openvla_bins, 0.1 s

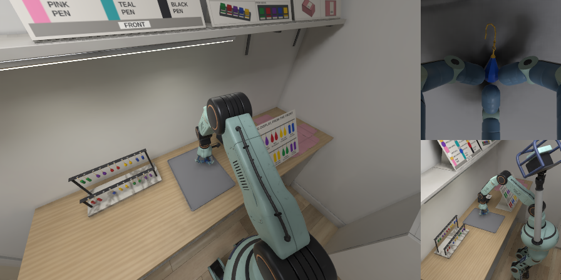R -33 139 901, 0 72 69, -11 69 -72, 14, tips 0 -15 132, 13 9 132, -12 7 131. Base. Camera 739, 0 -72 -70

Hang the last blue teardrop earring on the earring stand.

115 130 115 130 121 116 19 128 128 128 128 128 128 128 128 128 128 128 128
